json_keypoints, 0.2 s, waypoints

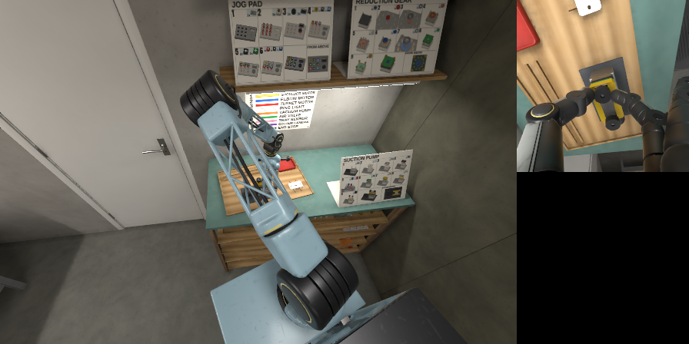R 652 -217 1031, -1 0 -100, -87 49 1, 23, tips 0 -24 176, 30 112 167, 0 22 178, -30 112 167. Camera 10 168 1915, 59 -29 -75, -44 -90 0
{"arm": {"points": [653.2, -217.3, 1151.1, 671.0, -227.7, 1030.9, 633.9, -206.9, 1031.2], "thumb": [0.0, -24.3, 175.7], "index": [30.3, 112.4, 167.2], "middle": [0.0, 21.5, 177.7], "ring": [-30.3, 112.4, 167.2]}}

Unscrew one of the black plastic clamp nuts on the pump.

{"arm": {"points": [653.4, -217.1, 1151.7, 666.7, -218.5, 1031.6, 638.8, -216.1, 1031.8], "thumb": [0.0, -14.5, 171.7], "index": [30.3, 109.6, 169.0], "middle": [0.0, 5.8, 172.4], "ring": [-30.3, 109.6, 169.0]}}
